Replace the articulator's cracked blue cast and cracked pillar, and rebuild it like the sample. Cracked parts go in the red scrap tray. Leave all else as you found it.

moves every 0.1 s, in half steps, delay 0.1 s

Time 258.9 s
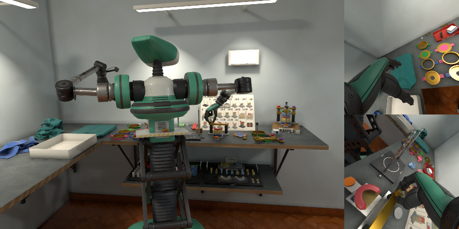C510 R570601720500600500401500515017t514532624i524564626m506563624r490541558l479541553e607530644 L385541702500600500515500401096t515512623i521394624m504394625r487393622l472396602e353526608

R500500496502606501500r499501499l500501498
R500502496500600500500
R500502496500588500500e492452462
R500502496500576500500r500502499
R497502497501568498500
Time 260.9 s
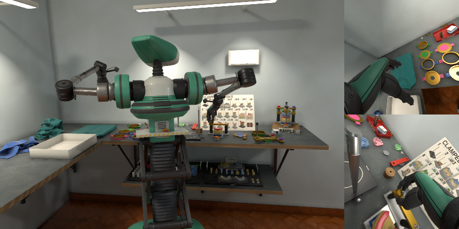C510 R570600719501600499465501594023t514529624i524567626m506567625r490543556l478542551e606517625 L385541703500600500515500401096t515512623i521394624m504394625r487393622l472396602e353525608

R503490499502436501500t501495500i500504499r500498506l501498505e506536507
R500490500500424500500m500502500r500498504l500498504e509550515
R499490502500410500500r500498506l501499506
R501492503500396500500m500499501r500499505l500499504
R500494504500384500500l501499504
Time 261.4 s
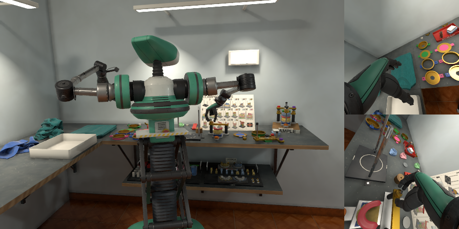C510 R571598719501600500416501554033t515523624i524571625m506571625r490541562l479540556e607524629 L385541702500600500515500401096t515512623i521394624m504394625r487393622l472396602e353526608

R500496504500378500500l500500502
R498498504500376500500
R498500504498376499500
R498502504499376497500e472526599
R499504502500378496500
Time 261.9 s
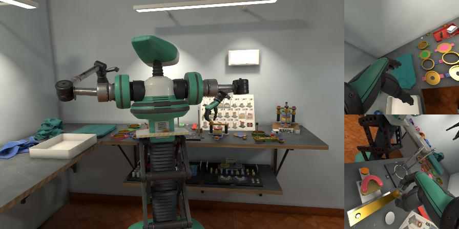C510 R570597720499600501412500453033t515523624i524571625m506571625r490541565l478539559e605532653 L385541702500600500515500401096t515512623i521394624m504394625r487393622l472396602e353526608

R497506501500378496500e467508580
R496512498500384496500
R498516499500396496500
R500516496499422497500
R501510498499458497500
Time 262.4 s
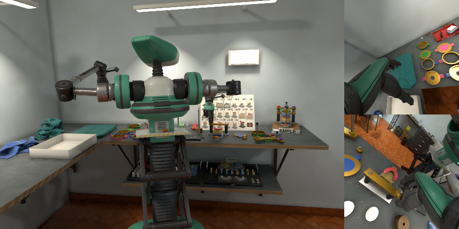C510 R570600720500600500490500401033t515523624i524571625m506571625r490541565l478539559e598535670 L385541703500600500515500401096t515512623i521394624m504394625r487393622l472396602e353526608

hold
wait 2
R501500498t500501500i500499500m500498500
Rt500504500i500493500m500495500
R499500497i500490500m500495500
Rt500504500i499496500m500495500
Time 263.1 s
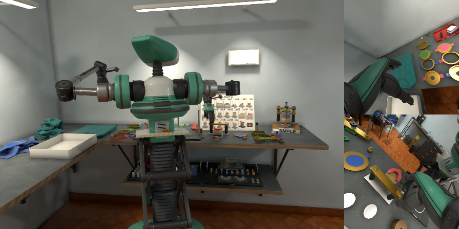C510 R570601720500600500501500400030t515524624i524570625m506569625r490541565l478539559e597536672 L385541703500600500515500401096t515512623i521394624m504394625r487393622l472396602e353526608

Rt500503500i499496500m500495500
Rt500503500i499500500
Rt500502500i500499500m500499500
Rt501510498i499495499m500497498r500500499l501500499
Rt502517494i499491497m500493496r500500497l501500497
Rt502520493i499490497m500492496
